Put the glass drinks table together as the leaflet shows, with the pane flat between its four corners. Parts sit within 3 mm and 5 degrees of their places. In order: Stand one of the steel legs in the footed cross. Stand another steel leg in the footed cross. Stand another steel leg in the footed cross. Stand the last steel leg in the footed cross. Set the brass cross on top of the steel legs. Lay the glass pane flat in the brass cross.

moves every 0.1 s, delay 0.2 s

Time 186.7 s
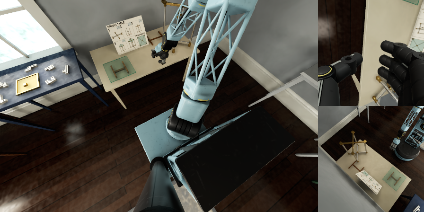C566 R493673439471585544453448571032t500471676i530527678m500527678r470527678e544518354

R451529487507501505500
R450530487508502504500
R450530487508502504500
R449530488508501504500e462533534
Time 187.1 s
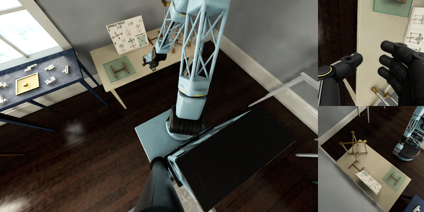C566 R473684434467578552459438567032t500471676i530527678m500527678r470527678e530526367

R450529488508501505500
R450529488508501505500
R449530487507501504500
R449530487507501504500
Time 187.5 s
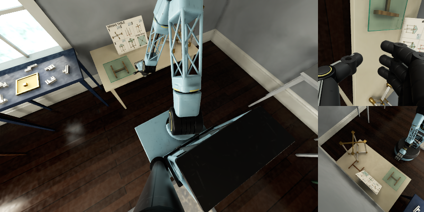C566 R452696429463570561464428560032t500471676i530527678m500527678r470527678e513541380

R450530487508502504500e454549522
R450531488508502505500e454552519
R452531488507501504500e455551514
R460527490506501504500
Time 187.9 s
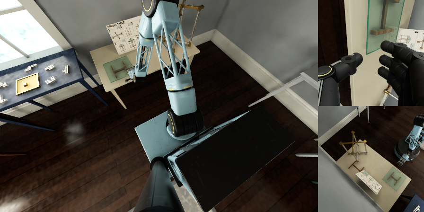C566 R432709424461561569470421553032t500471676i530527678m500527678r470527678e494560389

R470522493505501503500
R483517496
R493513498
R500507500
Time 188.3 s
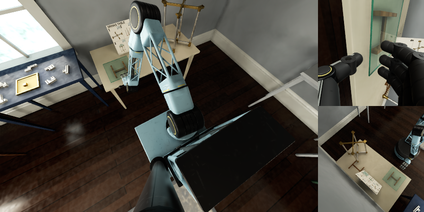C566 R416719421460554574474416547032t500471676i530527678m500527678r470527678e481575391

hold
R500500500
hold
R499501501
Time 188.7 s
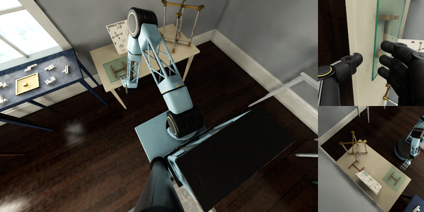C566 R416722421459553574474415547032t500471676i530527678m500527678r470527678e480577392

R494506509
R487511519
R484514524
R484514523
R487510520
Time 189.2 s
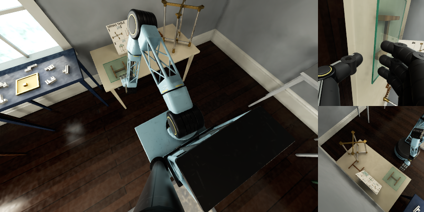C566 R412725426459553574474415547032t500471676i530527678m500527678r470527678e479581393

R490505518e502509504
R492502516e502506503
R492501517
R490500517
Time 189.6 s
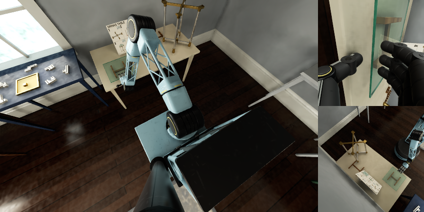C566 R407729434460553574474415547032t500471676i530527678m500527678r470527678e479585394

R490499519
R490499520
R489498520
R491498516
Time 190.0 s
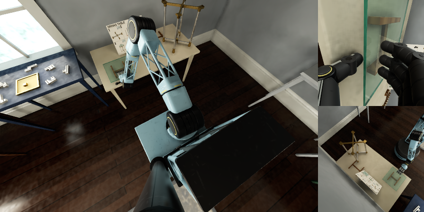C566 R403729441460553574474416547032t500472676i530527678m500527678r470527678e478586394

R494498512
hold
R499499502
hold
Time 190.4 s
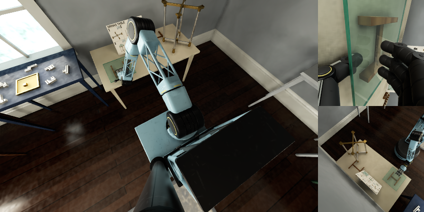C566 R400729447459553574474416547033t500471676i530527678m500527678r470527678e477587394

hold
Ri500497500m500498500r500497500
Ri500495500m500496500r500496500
Rr500496500
Ri500495500m500496500r500496500
Ri500495500m500496500r500496500
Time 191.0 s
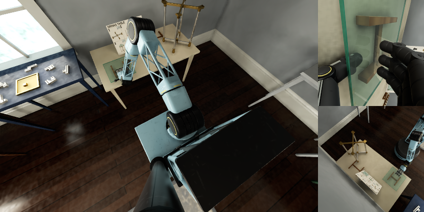C566 R400729447459553574474415547030t500470676i530523678m500524678r470523678e477587394

Rm500496500r500496500
Ri500495500m500496500r500496500
Ri500495500m500496500r500496500
Ri500495500m500496500r500496500
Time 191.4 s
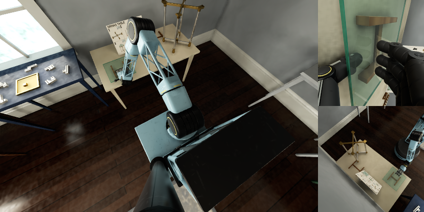C566 R400729447459553574474415547026t500470676i530518678m500520678r470519678e477587394

Ri500495500m500496500r500496500
Ri500495500m500496500r500496500
Ri500495500m500496500r500495500
Ri500495500m500496500r500495500
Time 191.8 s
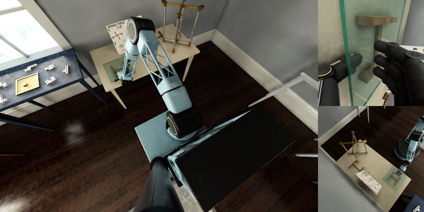C566 R400729447459553574474415547021t500470676i530512678m500515678r470515678e477587394

Ri500496500m500496500r500495500
Ri500497500m500496500r500495500
Ri500499500m500496500
Rt500502499m500501500r500501500
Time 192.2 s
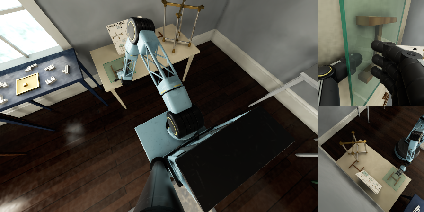C566 R400729447459553574474415547017t500470676i530508678m500511678r470509678e477587394

Rt500512496i500494497m500497498r500496498
R500500500500500500500t500523491i500488494m500491495r500490495
Rt500531487i500483492m500486494r500485493
Rt500527489i500483492r500485493
Rt500524490i500482492m500488495r500484493
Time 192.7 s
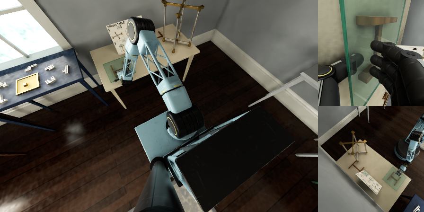C566 R399729447459553575475415546007t500476674i530507678m500507676r470507677e477587394

Ri500481491m500487494r500484492
hold
hold
hold
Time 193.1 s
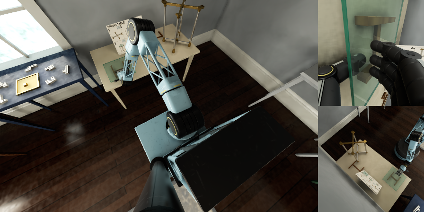C566 R399728447458551576476414545005t500478673i530507678m500507676r470507677e477588394

hold
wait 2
R500494500501500500500
R500488500505500502500
R500485501508500504500e503502502
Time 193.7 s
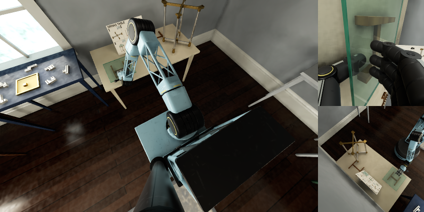C566 R399728447458549576477413543004t500479673i530506678m500506676r470506677e477588394

R499483501510500505500
R499484502512500506500
R499485502513500507500
R499487502514500508500
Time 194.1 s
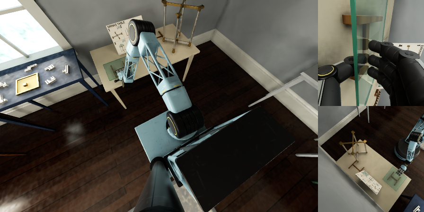C566 R399721448455534582483406530000t500480673i530503677m500503675r470503675e477591395

R499487502515500508500
R498489502516499508500
R498491502516499508500
R499492502515500509500t500519493i500484492m500489495r500487494
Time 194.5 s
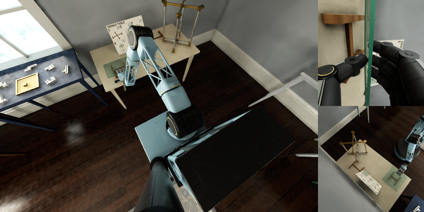C566 R399716449452512587494401510000t500481672i530503677m500504675r470503676e474599396

R499491502515500509500
R499489502515500508500
R499485501514500507500i500483490m500487493
R499477501511500506500
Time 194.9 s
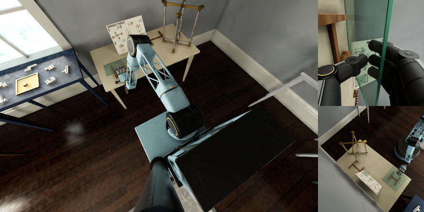C566 R398712450452489587505401490000t500482672i530504678m500505676r470504677e470610395

R500469501508500504500t500518494m500486492r500484492
R502460503506500503500e506479501
R505457505
R512457510
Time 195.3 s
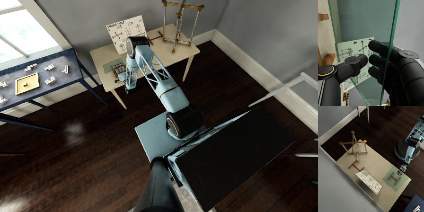C566 R398701450453478585510402481000t500482672i530504678m500505677r470505678e470607395

R517458514
R524461519
R529463523t500517495m500485491r500483490
R532463525
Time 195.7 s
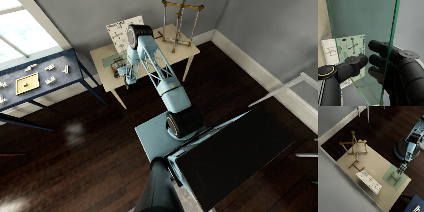C566 R405685456453478585510402481000t500482672i530504678m500505677r470505678e477591395

R533463525504500502500
R533464525504500503500
R533464525
R533463526504500502500
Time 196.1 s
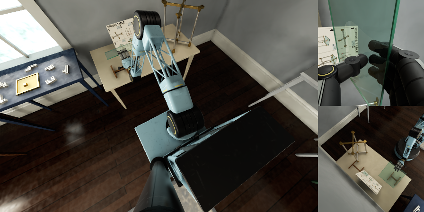C566 R418672466453478585511403480000t500482672i530504678m500505677r470505678e488578395

R533463525e528473497
R532464525504500502500
R534464525t500516496i500482490m500484491r500482490
R533464526
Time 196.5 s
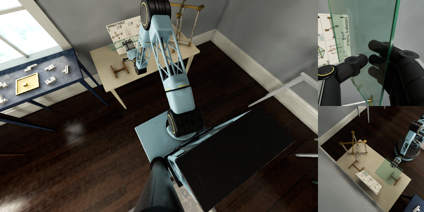C566 R431657476453477585511403480000t500482672i530504678m500505677r470505678e499565393

R533463525
R533464525
R533464525
R533464525
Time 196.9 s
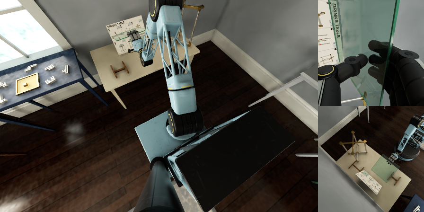C566 R445644487453476585511403479000t500481672i530504678m500505677r470505678e509555390

R532463524
R533463524
R533464525
R533463525
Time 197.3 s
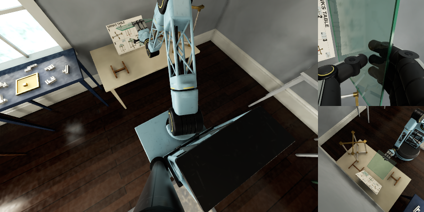C566 R458630497453476585511403479000t500481672i530504678m500505677r470505678e517546385

R533463525t500515496i500482489m500483490r500482489e521486491
R533463524e520488492
R533464524e518490492
R533464525e516491493
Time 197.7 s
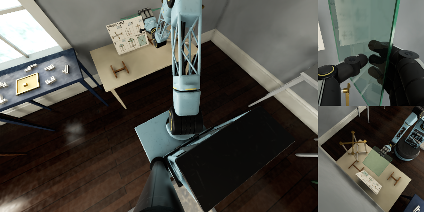C566 R472616508453477585511403480000t500481672i530504677m500505677r470505677e525540381

R532464525e516493494
R533463525
R533464524t500514497r500482489
R533464524
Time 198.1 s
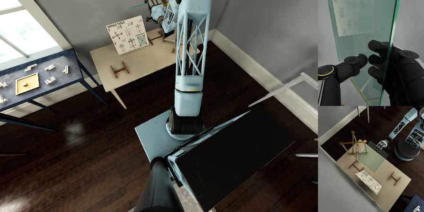C566 R485602518453476585511403479000t500481672i530503677m500505677r470505677e531537378

R533464524
R535468524
R536474523
R540483522t500515497i500481489m500483489r500481489
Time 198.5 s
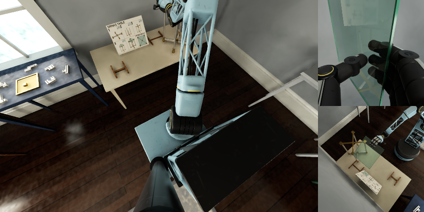C566 R499589529453476585511403479000t500481672i530503677m500505677r470505677e537536377

R542490522
R546498522
R547501522
R548503521
